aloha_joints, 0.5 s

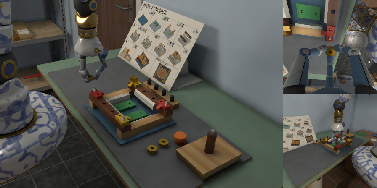R joints -32 10 -13 133 4 38 -142, 359 113 132, 0 1 -100, -93 37 0, 22, tips 0 -17 146, 16 10 146, -18 10 146. Torso joints 581. Base. Camera 1 -744 609, 48 71 -51, 84 -54 3
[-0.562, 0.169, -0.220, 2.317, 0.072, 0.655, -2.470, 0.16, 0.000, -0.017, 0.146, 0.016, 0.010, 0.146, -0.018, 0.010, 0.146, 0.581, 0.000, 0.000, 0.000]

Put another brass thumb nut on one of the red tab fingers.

[-0.465, 0.189, -0.189, 2.337, 0.068, 0.619, -2.853, 0.05, 0.000, -0.003, 0.139, -0.003, 0.000, 0.135, 0.001, -0.001, 0.135, 0.581, 0.000, 0.000, 0.000]
